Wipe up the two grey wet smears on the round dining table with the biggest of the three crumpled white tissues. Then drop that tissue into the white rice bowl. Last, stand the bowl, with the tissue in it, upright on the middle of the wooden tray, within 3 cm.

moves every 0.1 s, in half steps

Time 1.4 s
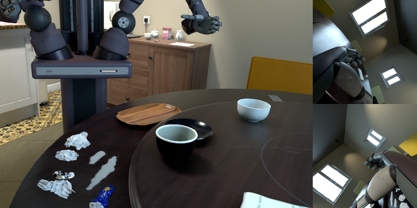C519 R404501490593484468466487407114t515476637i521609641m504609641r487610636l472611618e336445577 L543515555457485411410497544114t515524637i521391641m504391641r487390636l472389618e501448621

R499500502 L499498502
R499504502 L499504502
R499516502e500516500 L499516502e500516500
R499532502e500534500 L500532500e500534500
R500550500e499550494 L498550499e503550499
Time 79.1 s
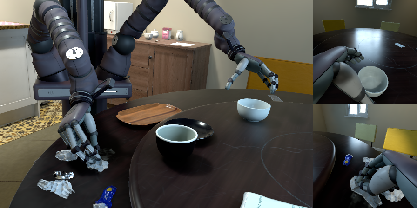C519 R465596410545581462458482411000t514538640i524543641m506550642r491535560l477534555e403514520 L583568488485575436406510534114t515531634i521384637m504384637r488383632l471382614e512484588

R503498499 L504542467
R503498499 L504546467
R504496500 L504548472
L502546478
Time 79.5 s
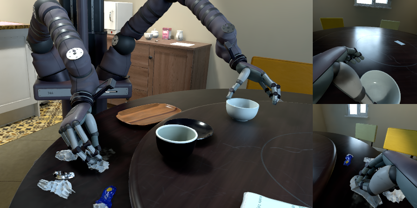C519 R466596410545581462458482411000t514538640i524543641m506550642r491535560l477534555e403514519 L584576482485575436406510534114t517533633i521384637m504384637r488383632l471382614e516489583

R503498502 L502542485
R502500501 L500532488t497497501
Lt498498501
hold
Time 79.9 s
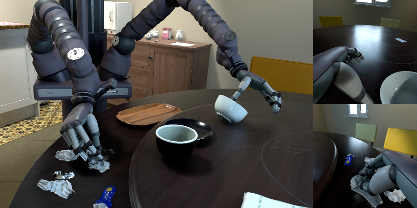C519 R467596410545581462458482411000t514538640i524543641m506550642r491535560l477534555e404515519 L585582480485576436406510534114t515531634i521384637m504384637r488383632l471382614e519493582

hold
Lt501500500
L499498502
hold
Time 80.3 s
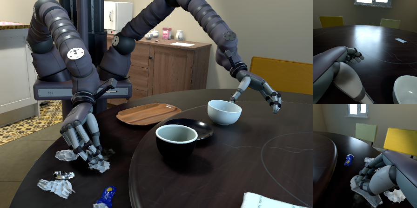C519 R467596410545581462458482411000t514538640i524543641m506550642r491535560l477534555e404515519 L585582480485576436406510534114t515531634i521384637m504384637r488383632l471382614e520493582

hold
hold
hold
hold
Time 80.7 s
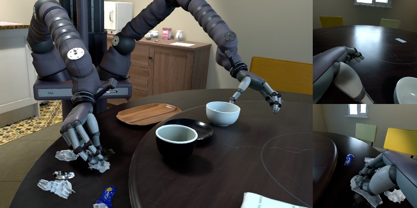C519 R467596410545581462458482411000t514538640i524543641m506550642r491535560l477534555e404515519 L585582480485576436406510534114t515531634i521384637m504384637r488383632l471382614e520493582

R498490503 L497488505t500502499i500498499m500499499r500499500l500499499
R497480505 L499476509500502500500
R495462508 L498450518501504498500i500499499
R493446512 L493432522501508498500
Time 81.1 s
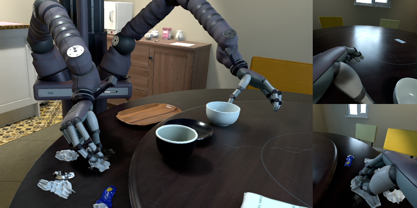C519 R467593410545581462458482411000t514538640i524543641m506550642r491535560l477534555e403513520 L585579481485576437407510535114t515533633i521382636m504383636r488382632l471381613e518492582

R488430523500498500500 L461428509500512500500
R482424536503496499500 L425440491500516500500
R474424552504494498500 L395460472500518500500
R466432566507492497500 L384478463500518500500
